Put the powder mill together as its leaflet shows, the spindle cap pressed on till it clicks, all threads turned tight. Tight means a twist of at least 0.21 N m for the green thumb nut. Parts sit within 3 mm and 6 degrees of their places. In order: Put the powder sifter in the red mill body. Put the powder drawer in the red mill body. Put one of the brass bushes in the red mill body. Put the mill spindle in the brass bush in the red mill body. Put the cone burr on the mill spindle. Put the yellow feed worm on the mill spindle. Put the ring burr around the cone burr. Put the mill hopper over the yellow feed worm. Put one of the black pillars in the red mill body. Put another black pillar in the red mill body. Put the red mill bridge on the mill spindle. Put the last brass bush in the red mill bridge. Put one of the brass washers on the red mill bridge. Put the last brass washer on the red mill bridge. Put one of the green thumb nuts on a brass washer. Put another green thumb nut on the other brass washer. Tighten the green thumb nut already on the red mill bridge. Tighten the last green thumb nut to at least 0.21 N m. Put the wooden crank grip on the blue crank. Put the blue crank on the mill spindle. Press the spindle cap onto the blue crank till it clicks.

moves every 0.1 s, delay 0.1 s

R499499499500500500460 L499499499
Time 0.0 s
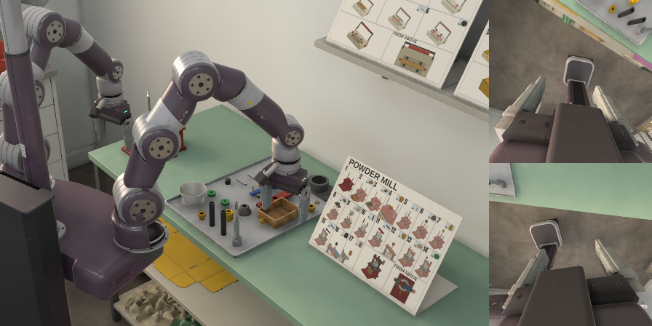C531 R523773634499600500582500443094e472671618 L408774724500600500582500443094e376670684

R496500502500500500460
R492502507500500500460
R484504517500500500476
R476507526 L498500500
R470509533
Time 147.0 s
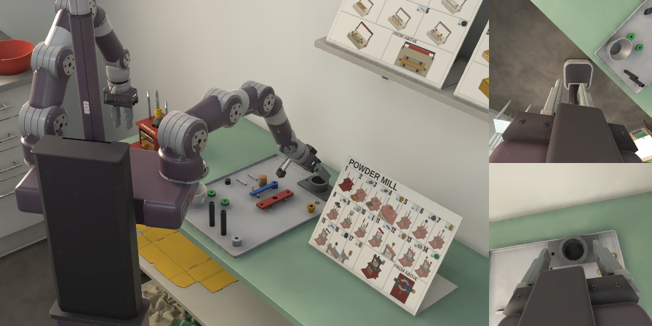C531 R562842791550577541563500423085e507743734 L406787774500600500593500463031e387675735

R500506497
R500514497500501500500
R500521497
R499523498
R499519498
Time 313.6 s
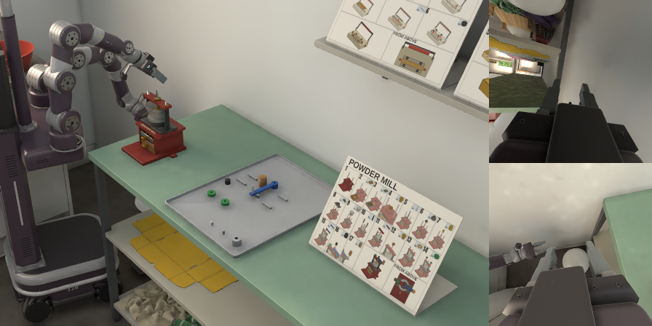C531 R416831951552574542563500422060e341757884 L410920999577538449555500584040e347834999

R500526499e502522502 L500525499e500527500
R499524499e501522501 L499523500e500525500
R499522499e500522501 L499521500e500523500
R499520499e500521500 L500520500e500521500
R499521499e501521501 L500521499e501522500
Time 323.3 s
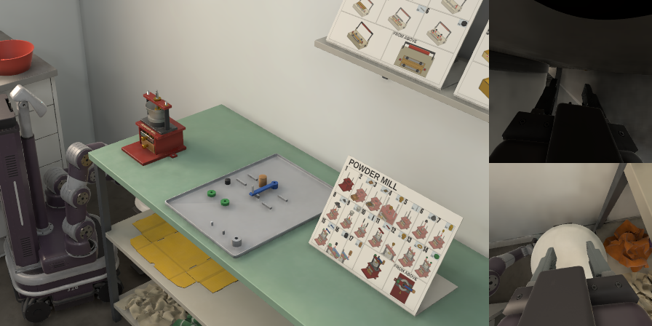C531 R416954951552574542563500422060e341880884 L425999999575537445560500580050e352981999

L502503498
L502503498
L501503497
L501502498
L501502498
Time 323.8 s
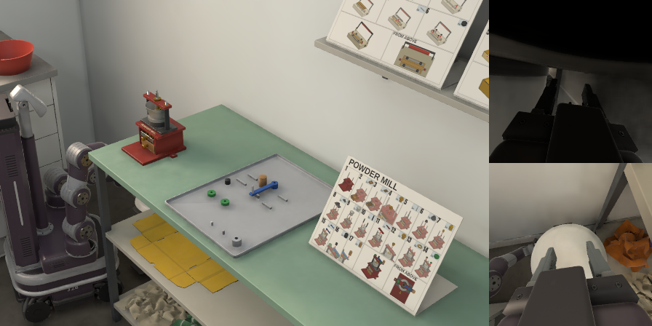C531 R416954951552574542563500422060e341880884 L426999999575537445560500580050e352983999

L502502498
L501503498
L500503499
L500503500
L500503500
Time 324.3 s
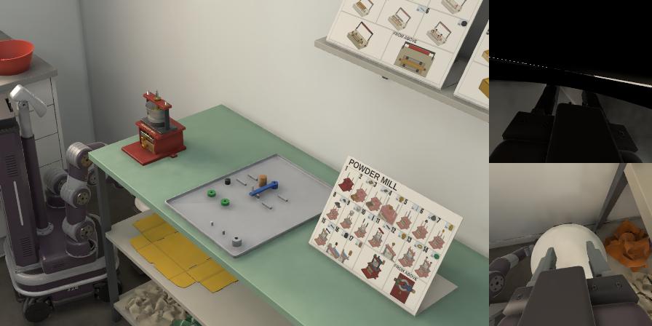C531 R416954951552574542563500422060e341880884 L427999999575537445560500580050e352986999

L500503500
L500503500
L500503500
L500504500
L500503500
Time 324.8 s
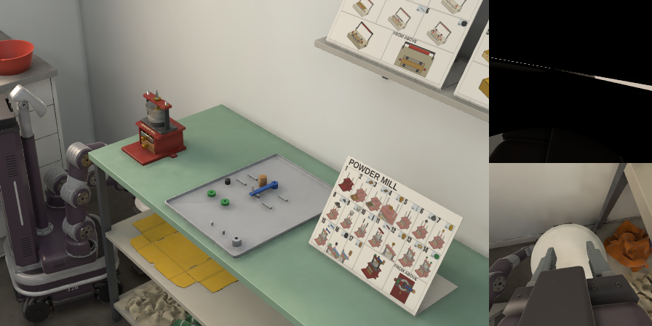C531 R416954951552574542563500422060e341880884 L427999999574537445560500580050e351989999

L500503500
L500499500
hold
hold
hold
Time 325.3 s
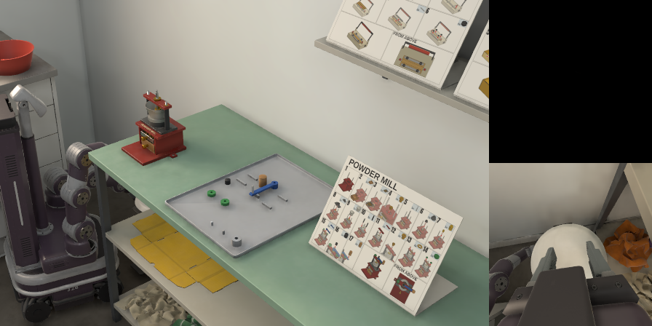C531 R416954951552574542563500422060e341880884 L427999999575537445560500580050e351989999

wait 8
L502498499
L504496497
L506495496
L506495496
L508496495
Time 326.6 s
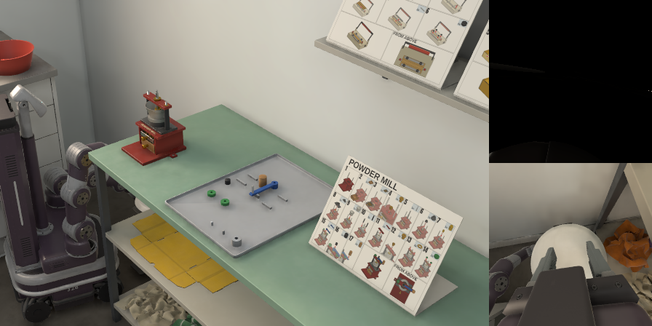C531 R416954951552574542563500422060e341880884 L428999998575537445560500580050e352988999

L510498494
L511499493
L510499493
L509499494500500500500
L508499495
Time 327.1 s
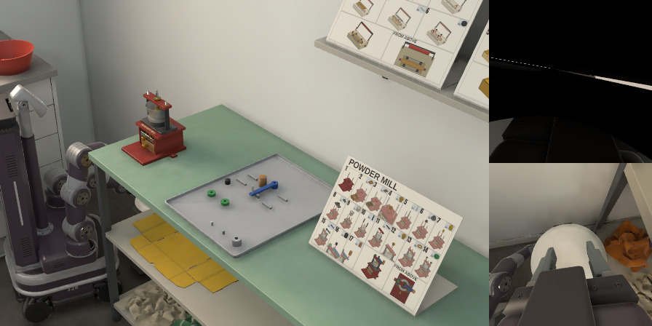C531 R416954951552574542563500422060e341880884 L433999995574537445560500580050e354989999

L507500496
L505501498
L503500499
hold
hold
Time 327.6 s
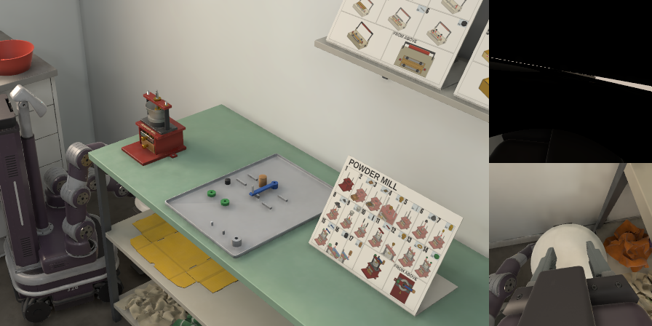C531 R416954951552574542563500422060e341880884 L436999993574537445560500580050e354992999

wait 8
L499500499
hold
L500500500
L500500500
L500501500
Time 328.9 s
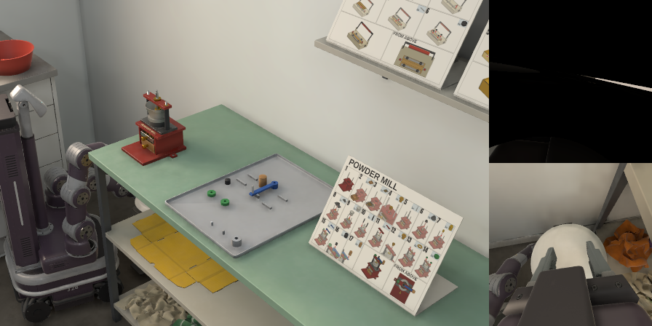C531 R416954951552574542563500422060e341880884 L436999993574537445560500580050e354993999

hold
L500500500
L500501500
hold
L500499500
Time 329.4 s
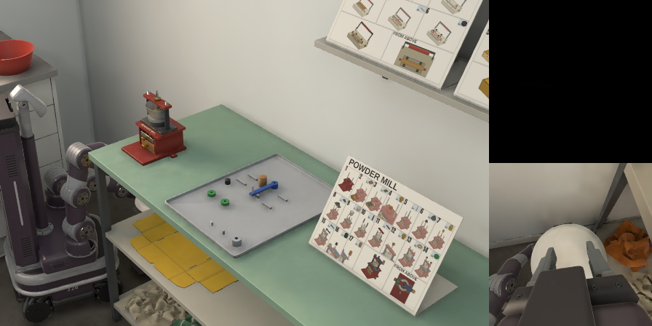C531 R416954951552574542563500422060e341880884 L436999993574537445560500580050e354994999

hold
hold
hold
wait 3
L499499499
hold
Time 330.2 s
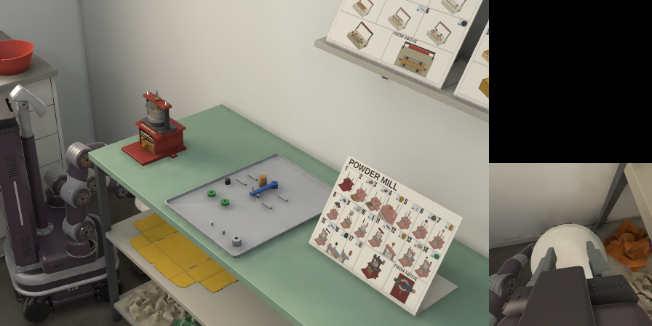C531 R416954951552574542563500422060e341880884 L436999993574537445560500580050e354994999

hold
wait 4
L500500500
hold
hold
hold
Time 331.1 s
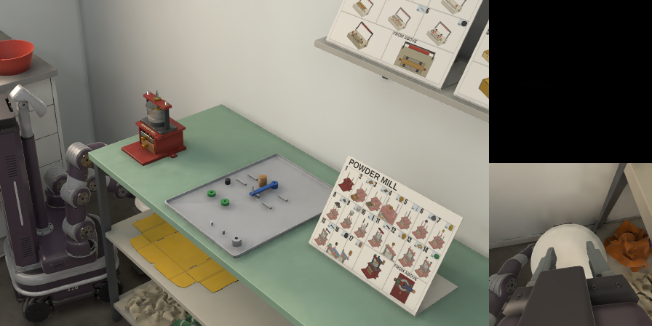C531 R416954951552574542563500422060e341880884 L436999993575537445560500580050e354994999

hold
L499500500
L498500499
L497500499
L497500499
L496500499
L495500499
L495500499
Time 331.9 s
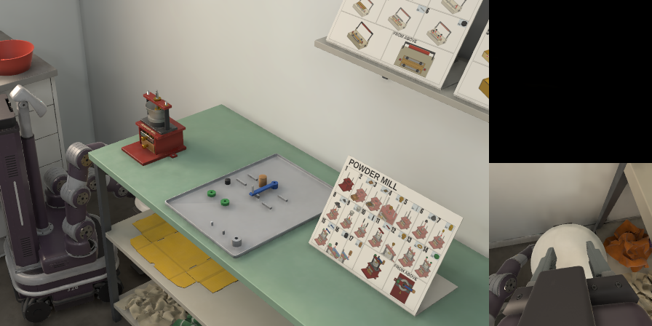C531 R416954951552574542563500422060e341880884 L435999993575537445560500580050e354992999

L496500499
L496499499
L496499499
L496500499
hold
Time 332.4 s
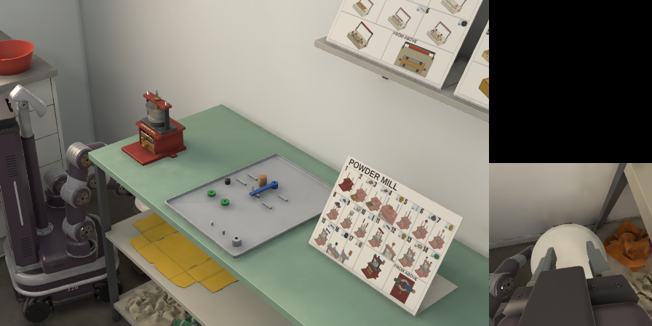C531 R416954951552574542563500422060e341880884 L433999992575537445560500580050e354990999

hold
hold
hold
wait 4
L497499501
L495499502
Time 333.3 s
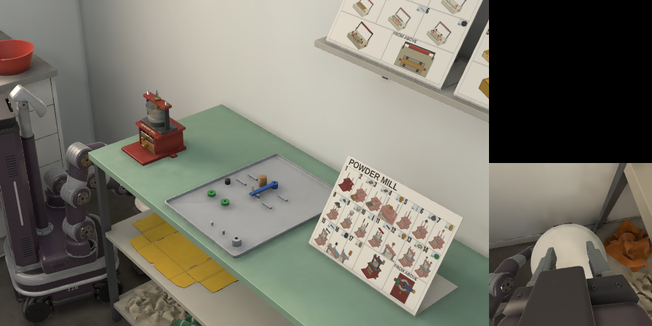C531 R416954951552574542563500422060e341880884 L432999992575537445560500580050e354990999

L495500503
L495500503
L494500503
L493500503
L493500504
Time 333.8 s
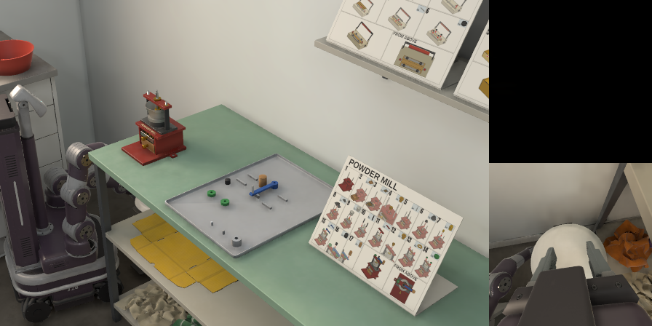C531 R416954951552574542563500422060e341880884 L430999994575537445560500580050e353989999

L493500505
L493500505
L492499505
L490499504
L489499504
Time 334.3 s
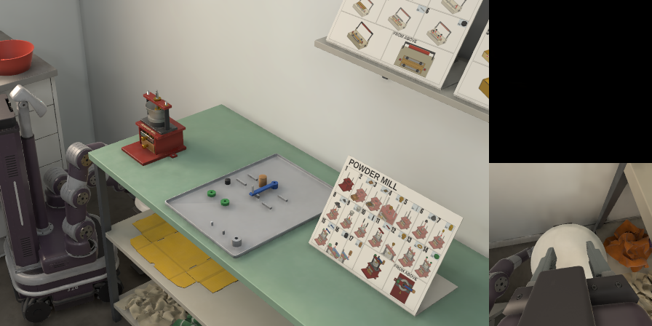C531 R416954951552574542563500422060e341880884 L425999996575537445560500580050e352987999

L489499504
L489499504
L489499505
L489499505
L488499504
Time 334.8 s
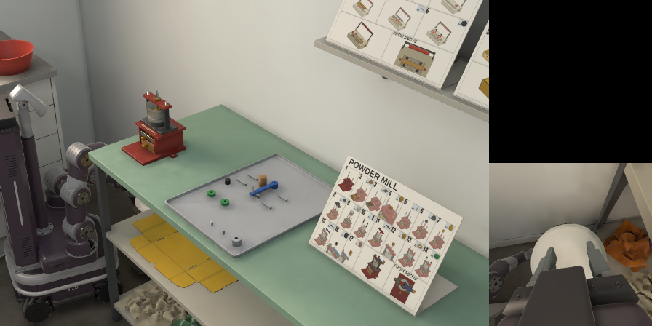C531 R416954951552574542563500422060e341880884 L419999999575537445560500580050e350985999

L488499503
L488499502
L488499501
L488499501
L488499501
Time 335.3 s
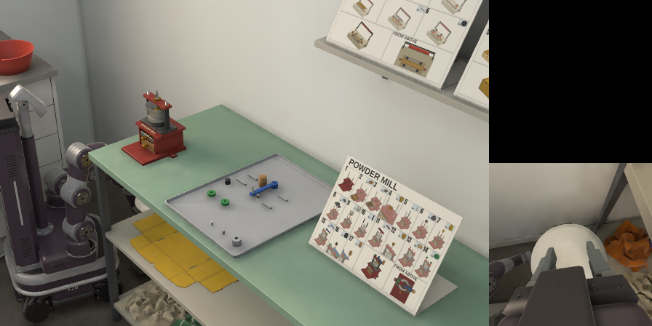C531 R416954951552574542563500422060e341880884 L413999999575537445560500580050e347983999

L489499501
L489499501
L490499500
L491499499
L491499499
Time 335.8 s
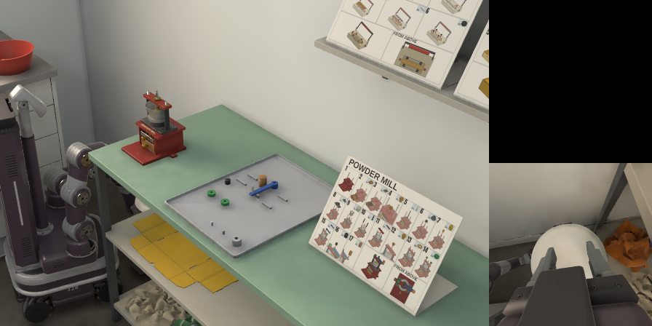C531 R416954951552574542563500422060e341880884 L407999999574537445560500580050e345981999

L492499499
L493499500
L493499499
L493499499
L494499499
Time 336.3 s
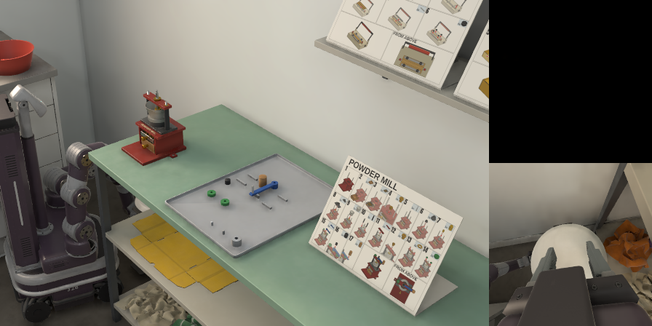C531 R416954951552574542563500422060e341880884 L403999999574537445560500580050e344980999

L494499500
L495499500
L497499499
L499499499
hold
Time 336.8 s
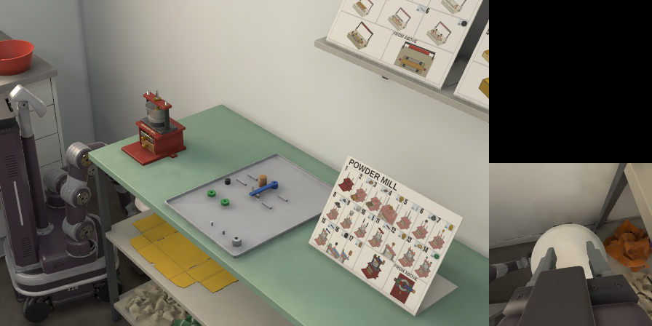C531 R416954951552574542563500422060e341880884 L401999999574537445560500580050e343979999

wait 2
L502496500
L505493500
L509494499500499500500
L514497499
L518498499500499500500
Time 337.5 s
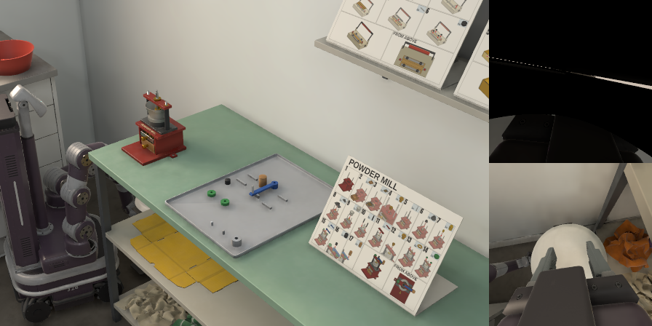C531 R416954951552574542563500422060e341880884 L405999999575537445559500581050e345978999

L521498498499499501500
L523498498499498501500
L524499498
L525498499500498500500
L525498498500498500500
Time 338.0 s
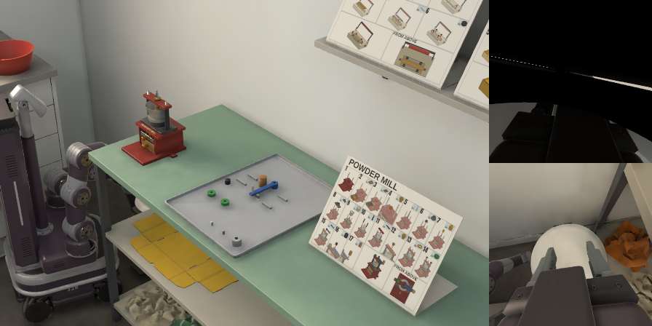C531 R416954951552574542563500422060e341880884 L416999999575538446558502582050e349980999

L524498498500498500500
L521499497500498500500
L518499497
L515501495
L513501496
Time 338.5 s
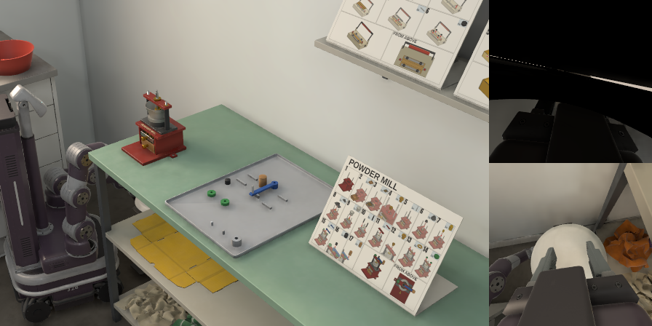C531 R416954951552574542563500422060e341880884 L428999997577537448555502583050e353984999

L510501496
L506500498
hold
hold
L500499500
hold
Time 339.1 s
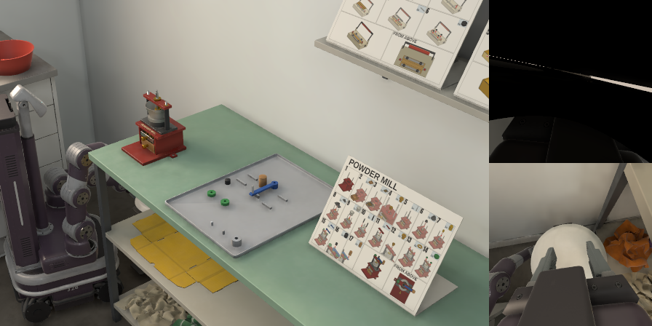C531 R416954951552574542563500422060e341880884 L431999995577537448555502583050e354986999

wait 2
L500500500
L500501500
L500502499
hold
L500501500
L500501500
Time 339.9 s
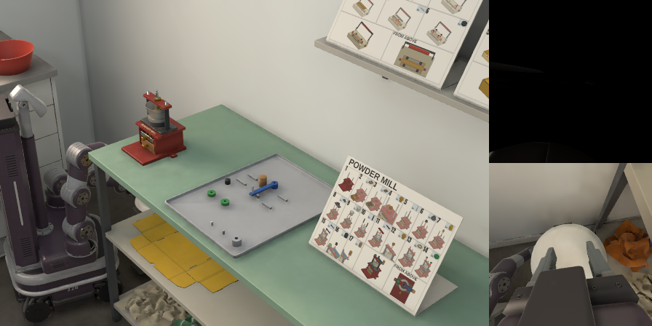C531 R416954951552574542563500422060e341880884 L431999995577537448555502583050e354988999

L500499500
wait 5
L499500500
hold
hold
L500501500
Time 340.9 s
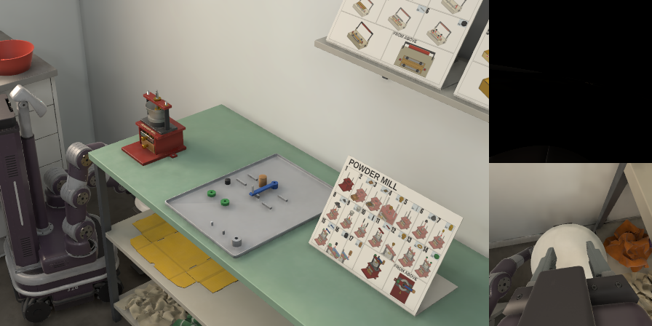C531 R416954951552574542563500422060e341880884 L431999995577537448555502583050e354988999

L498501500
L495501501
L494501502
L494501503
L493500503
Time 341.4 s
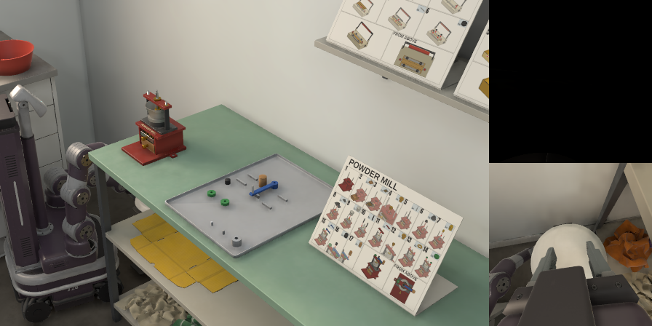C531 R416954951552574542563501422060e341880884 L430999996577537448555502583050e353988999

L492500503
L492500503
L492500503
L491500503
L490500503
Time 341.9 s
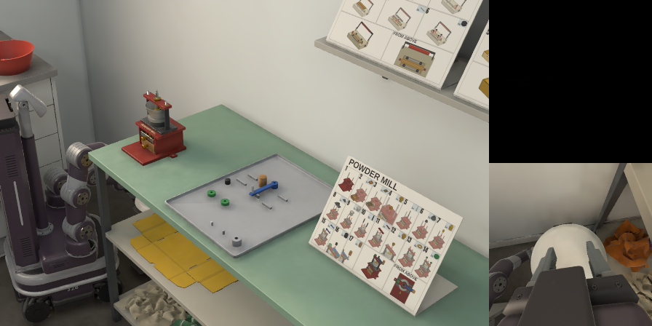C531 R416954951552574542563500422060e341880884 L426999998577537448555502583050e352986999

L489500504
L488500504
L487500504
L487500504
L487500503
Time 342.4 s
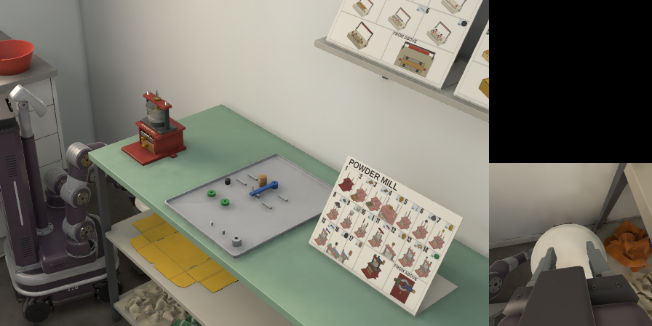C531 R416954951552574542563500422060e341880884 L421999999577537448555502583050e350985999

L487500502
L487500501
L487500501
L487500501
L487500501
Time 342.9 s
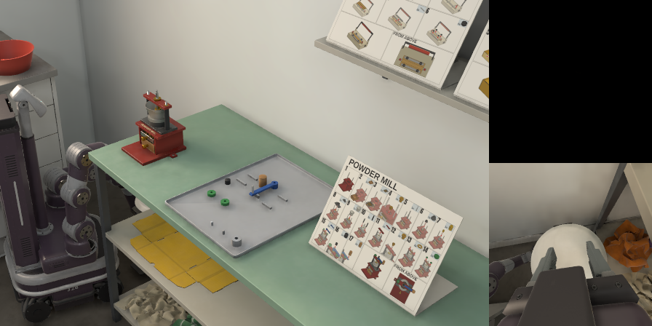C531 R416954951552574542563500422060e341880884 L414999999577536448555502583050e347982999

L488500501
L488500501
L489500500
L490500499
L491500499
